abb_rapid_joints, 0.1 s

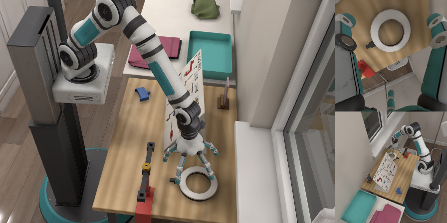R joints 35 32 107 -2 30 51, 522 -326 962, 15 -12 -98, 10 -99 14, 158, tips 0 -103 139, 98 -32 138, 61 83 138, -60 83 138, -98 -32 138. Torso joints 744. Base. Camera 406 -1100 2045, 1 69 -72, 100 3 4
MoveAbsJ [34.8,32.2,106.7,-2.0,30.0,50.6], vmax, fine, tool0;
g_MoveTo 158.1;
Set_thumb [0.0,-103.1,138.5];
Set_index [98.0,-31.6,138.2];
Set_middle [61.0,83.3,137.9];
Set_ring [-60.5,83.2,138.1];
Set_little [-98.0,-31.8,138.3];
Set_torso [743.6];
Set_base [0.0,0.0,0.0];

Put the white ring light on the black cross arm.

MoveAbsJ [33.6,37.9,101.9,-1.9,31.9,38.1], vmax, fine, tool0;
Set_thumb [0.0,-102.8,138.0];
Set_index [98.8,-31.6,137.6];
Set_middle [60.9,83.8,137.7];
Set_ring [-60.2,83.0,138.2];
Set_little [-98.0,-31.7,138.4];
Set_base [0.1,0.1,0.0];
